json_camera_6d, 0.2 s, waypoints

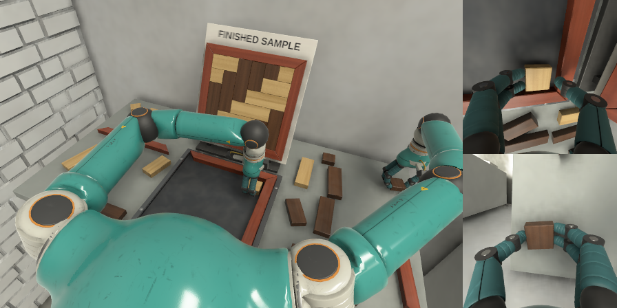R 555 97 907, -2 75 66, -99 -11 9, 40, tips 0 -29 145, 12 28 146, -12 28 146. L 72 90 872, 6 59 80, 36 -76 53, 47, tips 0 32 145, 12 -31 147, -12 -32 146. Base. Camera 680, 3 -75 -66
{"right": {"position": [0.555, 0.097, 0.907], "rotation": [-0.135, 0.656, -0.743, -0.991, -0.106, 0.086], "gripper": 0.040, "thumb": [0.000, -0.029, 0.145], "index": [0.012, 0.028, 0.146], "middle": [-0.012, 0.028, 0.146]}, "left": {"position": [0.072, 0.090, 0.872], "rotation": [-0.929, -0.261, 0.261, 0.365, -0.763, 0.534], "gripper": 0.047, "thumb": [0.000, 0.032, 0.145], "index": [0.012, -0.031, 0.147], "middle": [-0.012, -0.032, 0.146]}, "base": [0.000, 0.000, 0.000]}

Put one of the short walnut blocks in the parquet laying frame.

{"right": {"position": [0.556, 0.087, 0.898], "rotation": [-0.135, 0.655, -0.743, -0.991, -0.106, 0.087], "gripper": 0.025, "thumb": [0.000, -0.010, 0.139], "index": [0.012, 0.012, 0.142], "middle": [-0.012, 0.014, 0.142]}, "left": {"position": [0.076, 0.084, 0.881], "rotation": [-0.929, -0.263, 0.259, 0.365, -0.765, 0.530], "gripper": 0.048, "thumb": [0.000, 0.033, 0.145], "index": [0.012, -0.032, 0.147], "middle": [-0.012, -0.032, 0.146]}, "base": [0.000, 0.000, 0.000]}
